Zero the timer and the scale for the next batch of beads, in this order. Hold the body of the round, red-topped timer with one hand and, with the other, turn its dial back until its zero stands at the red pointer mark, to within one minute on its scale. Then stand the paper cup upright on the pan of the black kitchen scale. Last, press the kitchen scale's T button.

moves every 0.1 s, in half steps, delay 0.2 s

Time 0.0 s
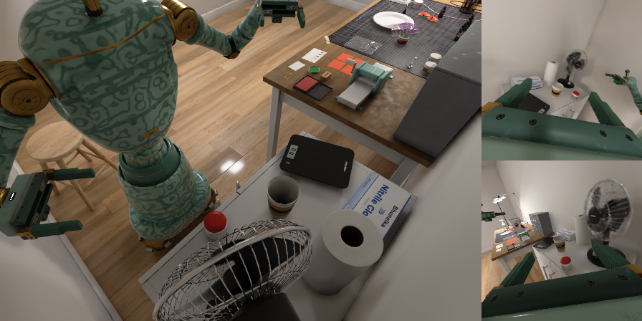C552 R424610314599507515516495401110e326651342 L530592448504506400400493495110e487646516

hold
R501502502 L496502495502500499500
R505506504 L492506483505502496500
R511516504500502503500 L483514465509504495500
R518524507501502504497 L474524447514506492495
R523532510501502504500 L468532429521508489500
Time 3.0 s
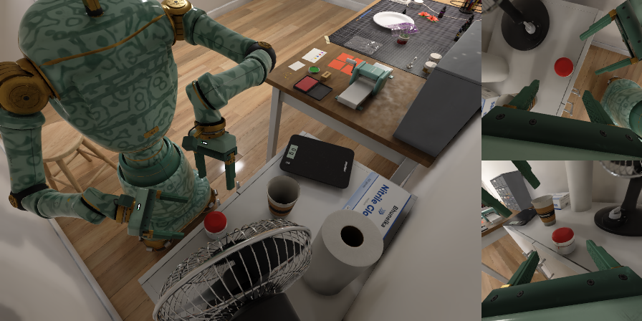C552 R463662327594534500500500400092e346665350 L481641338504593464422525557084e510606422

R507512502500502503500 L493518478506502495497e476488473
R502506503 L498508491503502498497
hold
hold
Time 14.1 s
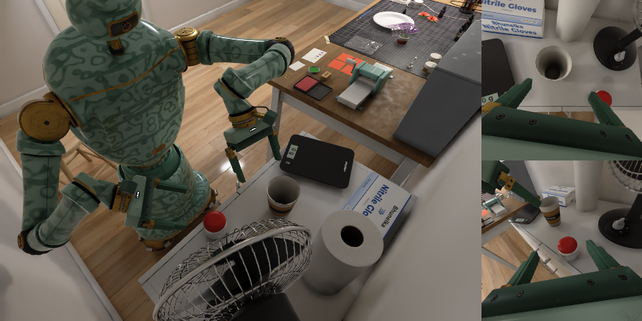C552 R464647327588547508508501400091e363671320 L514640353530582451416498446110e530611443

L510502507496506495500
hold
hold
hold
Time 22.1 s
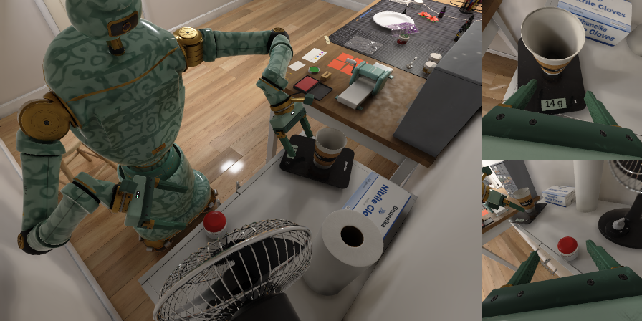C552 R464647327588547508508501400091e363671320 L543660386545581461434500425070e532624477

L482526476501508502500
L489518486500506500500
hold
hold
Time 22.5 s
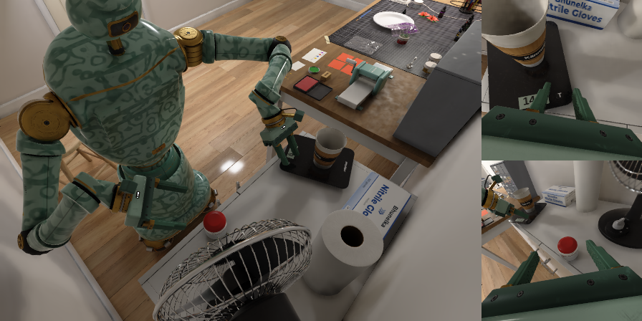C552 R464647327588547508508501400091e363671320 L537667379540582459429500430042e532627472

hold
L498502501500500500460
L500504500500500500460
L500506500500500500470
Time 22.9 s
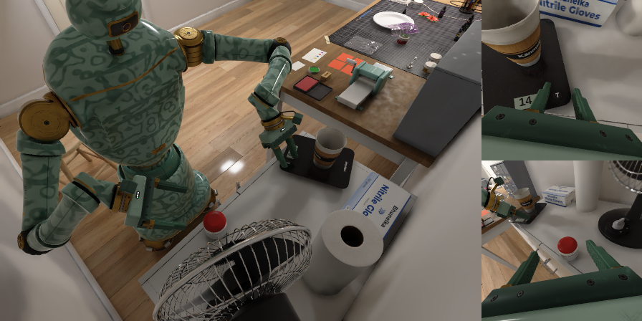C552 R464647327588547508508501400091e363671320 L537668379540582459428500431015e532628472

L501506502
L500506503
L500506503
L500506500
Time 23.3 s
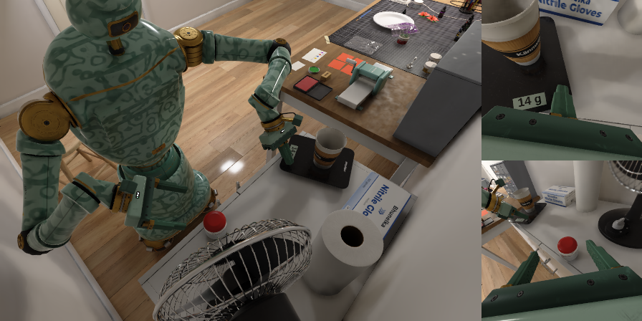C552 R464647327588547508508501400091e363671320 L537669379540582459428500431000e532628472

L500506500
L498506501
L498506501
L498506501
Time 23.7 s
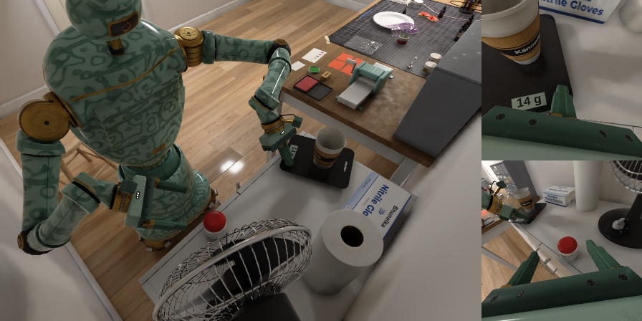C552 R464647327588547508508501400091e363671320 L537671379540582459428500431000e532629472

L498506501
L498508501
L500500500
hold
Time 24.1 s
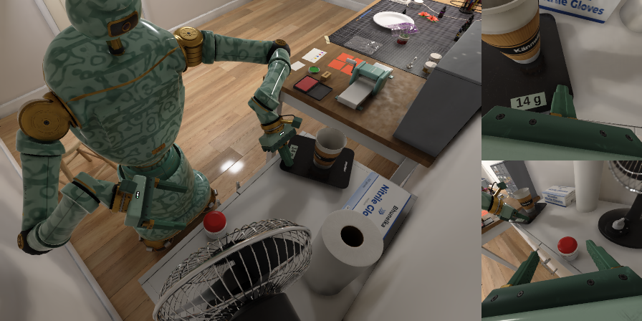C552 R464647327588547508508501400091e363671320 L537671379540582459428500430000e532629472

hold
hold
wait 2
L498484501
L498466501
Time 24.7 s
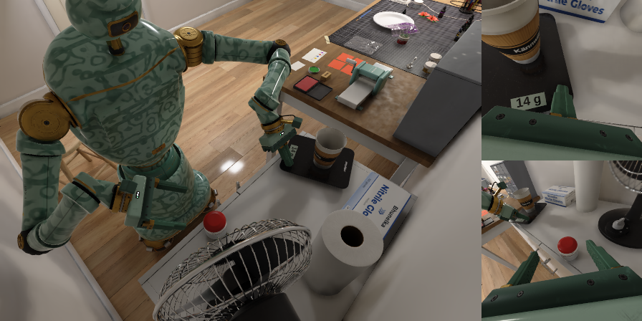C552 R464647327588547508508501400091e363671320 L537671379540582459428500431000e532629472

L495444506
L487428513500500500540
L477416523
L469414532501500502540
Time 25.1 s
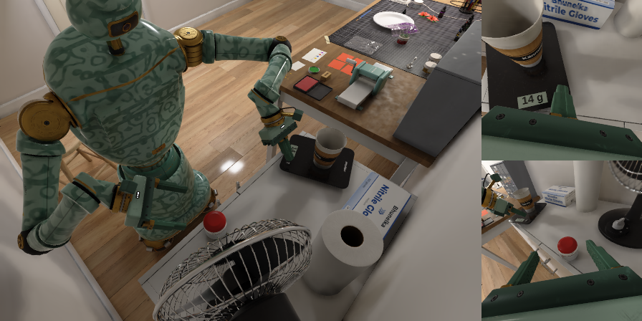C552 R464647327588547508508501400091e363671320 L536660380540582459428500431000e532624472

L464418538501500502540
L464432538500500500540
L470450530500500500520
L480468520
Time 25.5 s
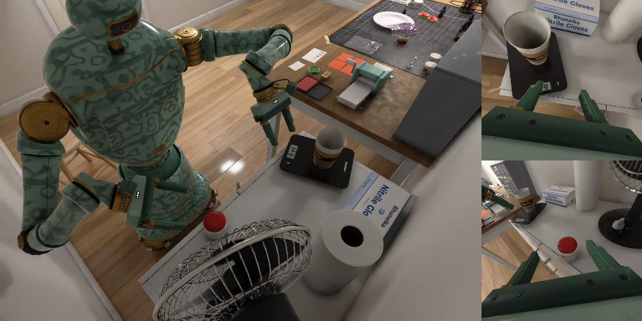C552 R464647327588547508508501400091e363671320 L529644388540582459428500431080e532616476

L490484510
hold
hold
hold
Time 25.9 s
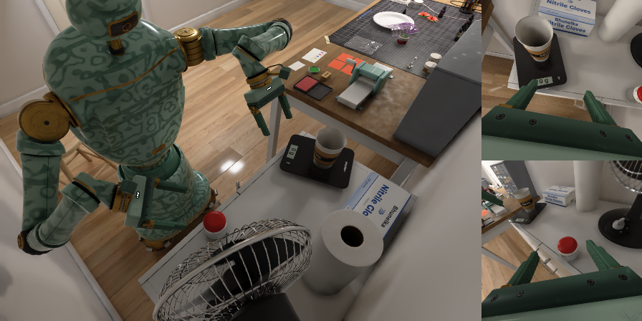C552 R464647327588547508508501400091e363671320 L526639391540582459428500431090e532613477

hold
hold
hold
hold
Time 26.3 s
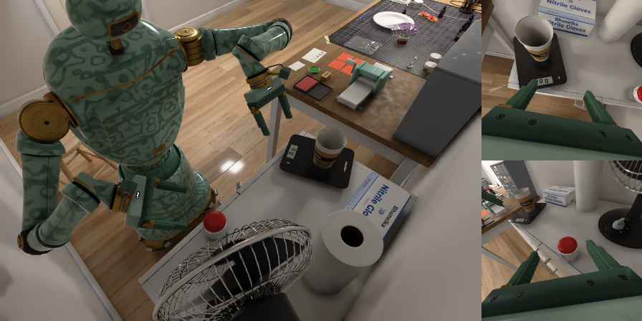C552 R464647327588547508508501400091e363671320 L526639391540582459428500431090e532613477

hold
hold
hold
hold
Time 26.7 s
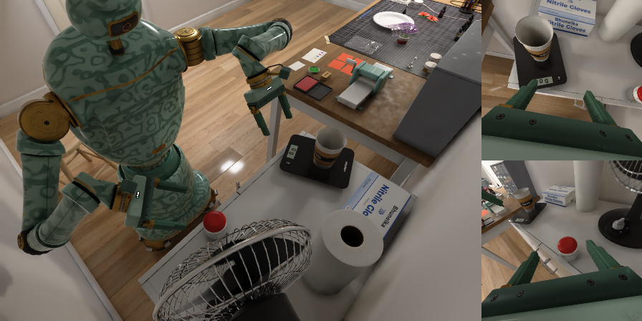C552 R464647327588547508508501400091e363671320 L526639391540582459428500431090e532613477

hold
hold
hold
hold
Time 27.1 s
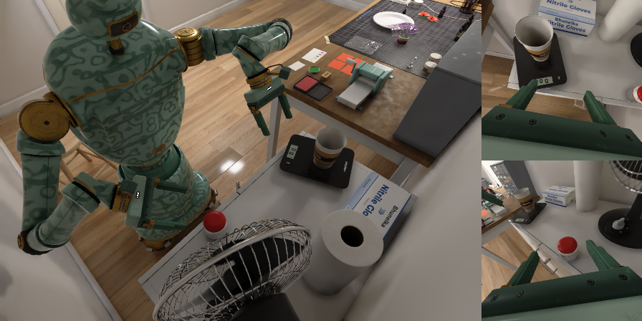C552 R464647327588547508508501400091e363671320 L526639390540582459428500431090e532613477

hold
hold
hold
hold
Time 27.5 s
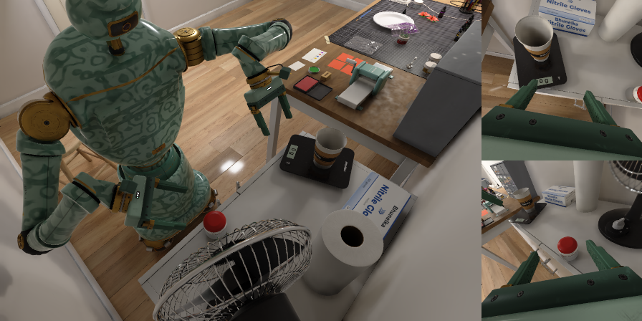C552 R464647327588547508508501400091e363671320 L526639390540582459428500431090e532613477

done
